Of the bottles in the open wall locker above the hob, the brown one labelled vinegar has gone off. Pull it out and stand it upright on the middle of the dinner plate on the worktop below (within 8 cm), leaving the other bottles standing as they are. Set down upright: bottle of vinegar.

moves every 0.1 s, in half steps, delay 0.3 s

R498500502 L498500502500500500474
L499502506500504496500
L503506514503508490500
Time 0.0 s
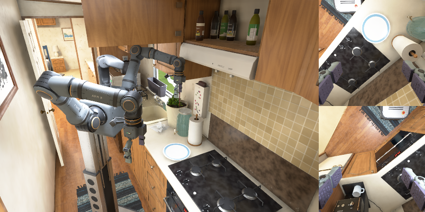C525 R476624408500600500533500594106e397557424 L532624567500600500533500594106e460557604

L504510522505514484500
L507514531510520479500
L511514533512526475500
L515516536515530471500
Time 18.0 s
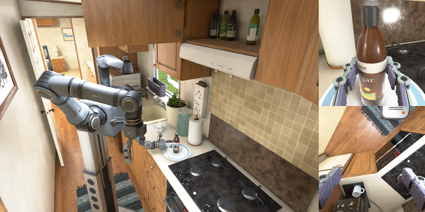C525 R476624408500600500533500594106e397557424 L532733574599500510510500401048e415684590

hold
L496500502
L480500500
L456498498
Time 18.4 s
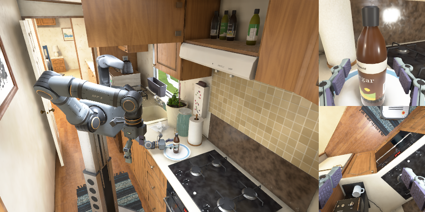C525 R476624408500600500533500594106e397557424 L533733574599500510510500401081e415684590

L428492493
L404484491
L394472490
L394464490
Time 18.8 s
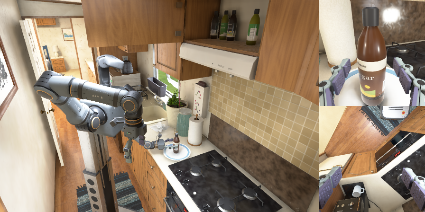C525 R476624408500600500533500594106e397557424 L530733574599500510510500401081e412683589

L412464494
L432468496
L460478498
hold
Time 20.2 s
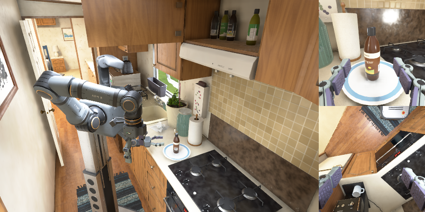C525 R476624408500600500533500594106e397557424 L504725572599500510510500401080e392669586

hold
hold
hold
hold
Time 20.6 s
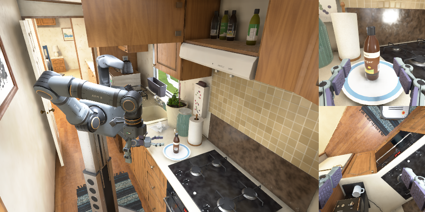C525 R476624408500600500533500594106e397557424 L504725571599500510510500401081e392669586

hold
hold
hold
hold
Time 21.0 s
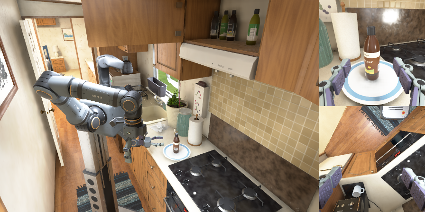C525 R476624408500600500533500594106e397557424 L504725571599500510510500401081e392669586

done
